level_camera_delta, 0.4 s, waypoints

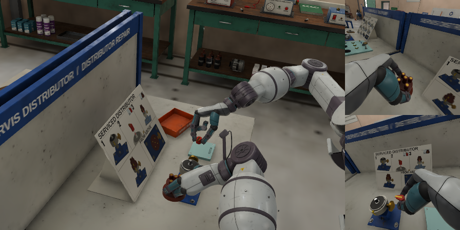R 170 843 1202, -26 76 -60, -92 0 39, 6, tips 22 39 153, 24 75 154, 9 56 79. L 70 799 872, -45 74 49, 73 -1 68, 33, tips 23 -20 153, 24 -90 155, 9 -56 79. Camera 1005, 4 53 85, 100 -8 0

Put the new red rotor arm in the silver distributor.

R478472427500551500494t501511497i501490497m500500500 L500500500500500500485t503464492i504535489m500500500
